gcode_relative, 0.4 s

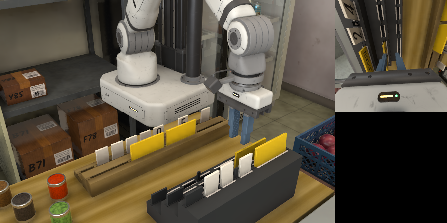R 230 581 137, 0 1 -100, -10 -99 -1, 24. Base. Camera 787 950 558, -59 -64 -49, -73 68 -1

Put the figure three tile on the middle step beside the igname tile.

G91 G1 X47.0 Y-77.6 Z-4.3
